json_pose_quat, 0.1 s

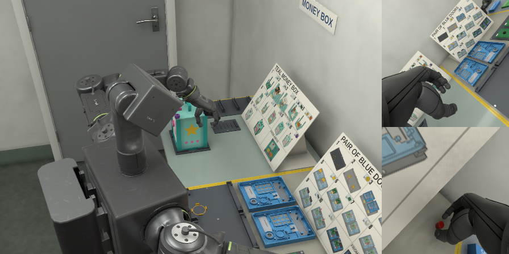R 664 -382 16, 0 0 -100, 97 -26 0, 13, tips 13 21 104, 13 57 105, 5 37 62, -8 34 55, -18 33 50. L 432 329 264, 0 0 -100, -88 48 -1, 30, tips 13 -18 104, 20 -60 105, 5 -60 105, -8 -34 56, -18 -33 50. Base. Camera -148 -707 1092, 36 73 -58, 89 -46 -2
{"right": {"position": [0.664, -0.382, 0.016], "rotation": [0.002, 0.793, 0.609, -0.001], "gripper": 0.013, "thumb": [0.013, 0.021, 0.104], "index": [0.013, 0.057, 0.105], "middle": [0.005, 0.037, 0.062], "ring": [-0.008, 0.034, 0.055], "little": [-0.018, 0.033, 0.050]}, "left": {"position": [0.432, 0.329, 0.264], "rotation": [0.000, -0.510, 0.860, -0.003], "gripper": 0.030, "thumb": [0.013, -0.018, 0.104], "index": [0.020, -0.060, 0.105], "middle": [0.005, -0.060, 0.105], "ring": [-0.008, -0.034, 0.056], "little": [-0.018, -0.033, 0.050]}, "base": [0.000, 0.000, 0.000]}

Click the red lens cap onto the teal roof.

{"right": {"position": [0.664, -0.382, 0.010], "index": [0.013, 0.058, 0.105], "ring": [-0.008, 0.034, 0.054]}, "left": {"position": [0.432, 0.329, 0.265], "middle": [0.005, -0.061, 0.105], "ring": [-0.008, -0.034, 0.055]}}
